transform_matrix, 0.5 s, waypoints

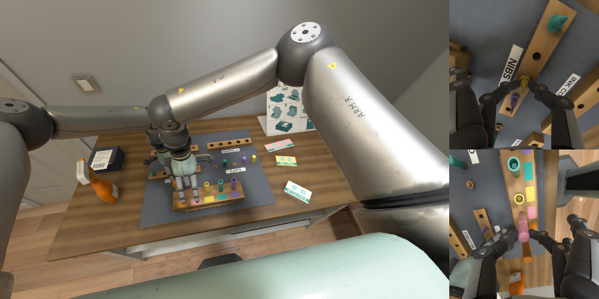R 434 60 184, -5 -1 -100, -100 5 5, 13, tips 0 -17 144, 23 78 145, 0 13 146, -23 77 145. L 578 155 58, -6 -2 -100, 94 35 -6, 12, tips 0 16 145, 23 -98 133, 0 -13 146, -23 -99 132. Base. Camera 132 -12 713, 62 -11 -78, -17 -98 0
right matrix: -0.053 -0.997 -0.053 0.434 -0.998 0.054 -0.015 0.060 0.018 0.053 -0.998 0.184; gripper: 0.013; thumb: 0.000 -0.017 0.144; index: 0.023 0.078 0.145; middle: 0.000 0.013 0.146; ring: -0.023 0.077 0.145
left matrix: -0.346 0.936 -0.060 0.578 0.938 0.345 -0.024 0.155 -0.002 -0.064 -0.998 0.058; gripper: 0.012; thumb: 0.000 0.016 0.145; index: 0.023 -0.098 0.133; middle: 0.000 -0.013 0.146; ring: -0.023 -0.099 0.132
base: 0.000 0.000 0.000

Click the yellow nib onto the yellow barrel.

right matrix: -0.053 -0.997 -0.053 0.434 -0.998 0.054 -0.014 0.061 0.016 0.052 -0.999 0.177; gripper: 0.000; thumb: 0.000 -0.004 0.139; index: 0.023 0.078 0.144; middle: 0.000 -0.008 0.137
left matrix: -0.346 0.936 -0.060 0.578 0.938 0.345 -0.024 0.155 -0.002 -0.065 -0.998 0.058; gripper: 0.000; thumb: 0.000 0.003 0.139; index: 0.023 -0.097 0.134; middle: 0.000 0.006 0.137; ring: -0.023 -0.096 0.135
